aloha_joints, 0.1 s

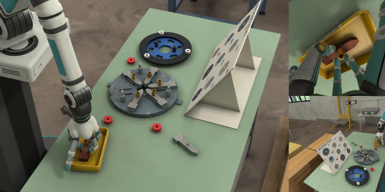R joints 32 32 129 0 20 -42, 394 -205 826, 0 0 -100, 98 18 0, 17, tips 0 -17 148, 112 -36 129, 9 13 144, -8 14 144, -112 -36 129. Torso joints 698. Base. Camera 963 -1196 2108, -24 69 -68, 95 31 -2
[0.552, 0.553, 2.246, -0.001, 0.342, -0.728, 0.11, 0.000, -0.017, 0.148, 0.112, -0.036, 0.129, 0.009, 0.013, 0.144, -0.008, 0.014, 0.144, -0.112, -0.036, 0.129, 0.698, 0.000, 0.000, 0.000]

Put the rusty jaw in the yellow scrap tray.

[0.553, 0.552, 2.246, 0.001, 0.343, -0.730, 0.01, 0.000, -0.013, 0.140, 0.112, -0.036, 0.129, 0.008, 0.009, 0.139, -0.008, 0.013, 0.142, -0.112, -0.036, 0.129, 0.698, 0.000, 0.000, 0.000]
